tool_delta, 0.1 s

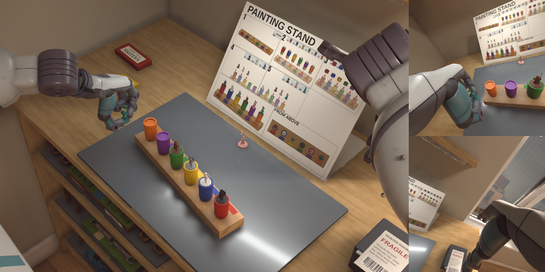R 325 596 622, 9 99 8, 82 -12 56, 119, tips 21 -14 152, 30 130 154, 6 130 155. L -195 898 976, 19 98 -6, -45 3 -89, 8, tips 24 -37 133, 26 -76 136, 9 -54 87. Camera 997, 0 70 72, 100 0 0

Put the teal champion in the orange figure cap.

R500500500t500500500i500500500m500500500 L530485494493502533497t500498499i500502499m500500500
